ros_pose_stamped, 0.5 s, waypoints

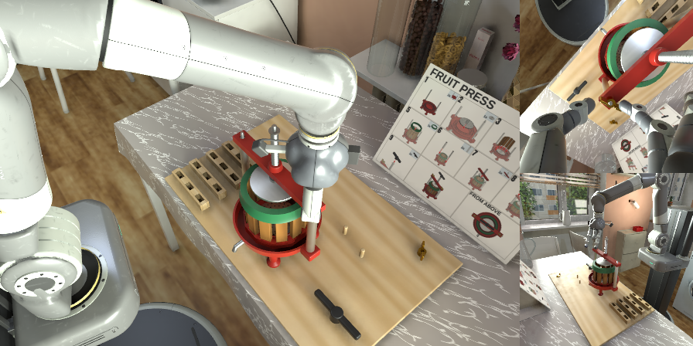R 523 -84 285, 5 7 -100, 58 81 9, 41, tips 0 -32 176, 30 124 157, 0 33 179, -30 125 156. Camera 265 -472 899, 24 60 -76, 90 -42 -5
pose: {position: {x: 0.5226, y: -0.0837, z: 0.2853}, orientation: {x: 0.303, y: 0.952, z: 0.041, w: 0.013}}
gripper: {position: 0.0411}
thumb: {thumb_x: 0.0000, thumb_y: -0.0316, thumb_z: 0.1761}
index: {index_x: 0.0303, index_y: 0.1245, index_z: 0.1568}
middle: {middle_x: 0.0000, middle_y: 0.0328, middle_z: 0.1788}
ring: {ring_x: -0.0303, ring_y: 0.1252, ring_z: 0.1565}

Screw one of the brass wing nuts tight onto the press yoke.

pose: {position: {x: 0.5287, y: -0.0773, z: 0.2821}, orientation: {x: 0.567, y: 0.823, z: 0.025, w: 0.019}}
gripper: {position: 0.0197}
thumb: {thumb_x: 0.0000, thumb_y: -0.0229, thumb_z: 0.1761}
index: {index_x: 0.0303, index_y: 0.1241, index_z: 0.1573}
middle: {middle_x: 0.0000, middle_y: 0.0211, middle_z: 0.1787}
ring: {ring_x: -0.0303, ring_y: 0.1255, ring_z: 0.1559}
